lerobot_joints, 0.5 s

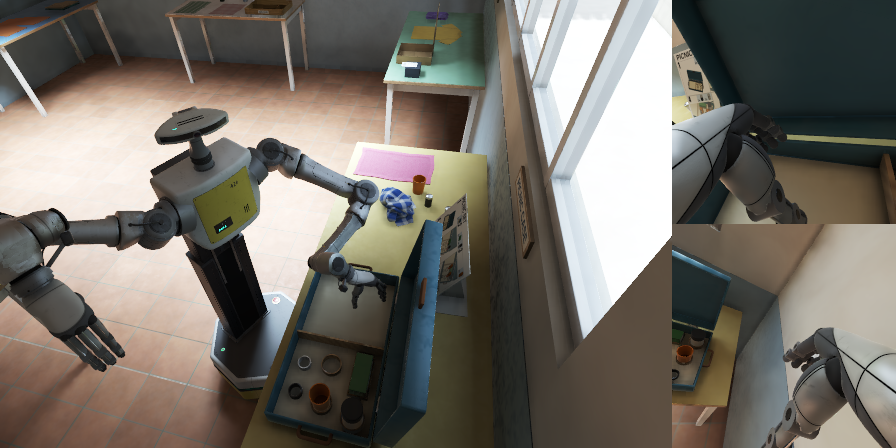R joints 50 126 -18 110 120 -75 21, 439 -513 652, 0 0 -100, 100 0 0, 104, tips 9 -10 133, 25 112 135, 7 113 135, -11 113 131. L joints 53 40 -76 115 27 -107 146, 611 155 135, 22 -12 -97, -49 -87 -1, 89, tips 10 2 134, 25 -104 135, 7 -104 136, -11 -104 132. Torso joints 834. Base. Camera 1061 -474 1326, -48 51 -71, 76 64 -5
{"right_j1.pos": 50.0, "right_j2.pos": 126.2, "right_j3.pos": -18.3, "right_j4.pos": 110.2, "right_j5.pos": 119.5, "right_j6.pos": -75.4, "right_j7.pos": 21.0, "right_grip.pos": 100, "right_thumb_x.pos": 8.8, "right_thumb_y.pos": -10.0, "right_thumb_z.pos": 133.1, "right_index_x.pos": 24.9, "right_index_y.pos": 112.3, "right_index_z.pos": 134.9, "right_middle_x.pos": 6.5, "right_middle_y.pos": 112.7, "right_middle_z.pos": 135.3, "right_ring_x.pos": -11.4, "right_ring_y.pos": 113.1, "right_ring_z.pos": 131.3, "left_j1.pos": 52.9, "left_j2.pos": 40.3, "left_j3.pos": -76.3, "left_j4.pos": 115.1, "left_j5.pos": 26.8, "left_j6.pos": -107.5, "left_j7.pos": 146.4, "left_grip.pos": 86, "left_thumb_x.pos": 10.0, "left_thumb_y.pos": 1.8, "left_thumb_z.pos": 133.9, "left_index_x.pos": 25.3, "left_index_y.pos": -103.8, "left_index_z.pos": 135.4, "left_middle_x.pos": 6.8, "left_middle_y.pos": -103.7, "left_middle_z.pos": 135.6, "left_ring_x.pos": -11.1, "left_ring_y.pos": -104.5, "left_ring_z.pos": 131.7, "t1.pos": 834.1, "forward.pos": 0.0, "left.pos": 0.0, "turn_left.pos": 0.0}

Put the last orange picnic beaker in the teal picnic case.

{"right_j1.pos": 49.9, "right_j2.pos": 126.1, "right_j3.pos": -18.2, "right_j4.pos": 110.0, "right_j5.pos": 119.5, "right_j6.pos": -75.6, "right_j7.pos": 21.0, "right_grip.pos": 100, "right_thumb_x.pos": 8.8, "right_thumb_y.pos": -9.9, "right_thumb_z.pos": 133.1, "right_index_x.pos": 24.9, "right_index_y.pos": 112.2, "right_index_z.pos": 134.9, "right_middle_x.pos": 6.5, "right_middle_y.pos": 112.7, "right_middle_z.pos": 135.4, "right_ring_x.pos": -11.4, "right_ring_y.pos": 113.0, "right_ring_z.pos": 131.4, "left_j1.pos": 45.2, "left_j2.pos": 53.6, "left_j3.pos": -71.1, "left_j4.pos": 121.6, "left_j5.pos": 28.4, "left_j6.pos": -108.3, "left_j7.pos": 152.1, "left_grip.pos": 86, "left_thumb_x.pos": 9.8, "left_thumb_y.pos": 2.2, "left_thumb_z.pos": 133.9, "left_index_x.pos": 25.3, "left_index_y.pos": -104.0, "left_index_z.pos": 135.4, "left_middle_x.pos": 6.8, "left_middle_y.pos": -103.4, "left_middle_z.pos": 135.8, "left_ring_x.pos": -11.0, "left_ring_y.pos": -104.6, "left_ring_z.pos": 131.7, "t1.pos": 833.5, "forward.pos": 0.1, "left.pos": 0.1, "turn_left.pos": 0.0}
